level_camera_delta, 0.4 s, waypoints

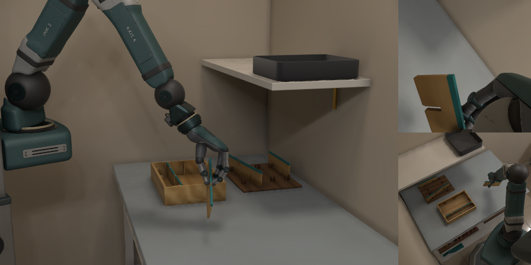R 27 410 1257, -5 97 -24, 99 8 10, 0, tips 15 40 124, 24 55 125, 6 55 125. Base. Camera 1350, 0 22 97, 100 0 0

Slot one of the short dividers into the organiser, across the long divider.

R505494500466462482500t502514495i498492497m499492497
